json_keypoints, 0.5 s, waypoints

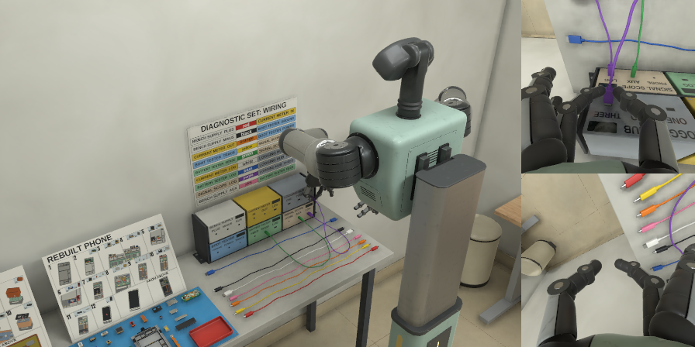R 356 -291 123, 16 -7 -98, 42 91 0, 18, tips 0 -19 145, 23 101 130, 0 17 146, -23 100 131. L 578 -121 139, 19 -7 -98, 6 100 -6, 9, tips 0 15 144, 23 -78 145, 0 -11 146, -23 -78 145. Base. Camera -779 1056 1299, 72 -48 -50, -57 -82 -3
{"right": {"points": [336.5, -282.8, 241.3, 347.8, -308.6, 123.2, 363.7, -274.2, 123.2], "thumb": [0.0, -18.6, 144.8], "index": [23.0, 101.4, 130.3], "middle": [0.0, 17.1, 146.4], "ring": [-23.0, 100.3, 131.3]}, "left": {"points": [555.2, -112.0, 256.8, 578.5, -106.5, 138.3, 576.8, -135.2, 140.1], "thumb": [0.0, 15.4, 144.3], "index": [23.0, -78.0, 144.9], "middle": [0.0, -11.1, 146.3], "ring": [-23.0, -77.5, 144.9]}, "base": [0.0, 0.0, 0.000]}

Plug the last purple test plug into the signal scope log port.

{"right": {"points": [336.1, -282.8, 241.5, 347.2, -308.9, 123.4, 363.4, -273.9, 123.5], "thumb": [0.0, -18.9, 144.7], "index": [23.0, 102.5, 129.3], "middle": [0.0, 17.4, 146.2], "ring": [-23.0, 103.2, 128.5]}, "left": {"points": [559.1, -112.0, 256.9, 582.3, -110.6, 138.7, 581.1, -131.0, 140.0], "thumb": [0.0, -12.3, 129.5], "index": [23.0, -77.9, 144.9], "middle": [0.0, 31.8, 113.4], "ring": [-23.0, -78.5, 144.9]}}
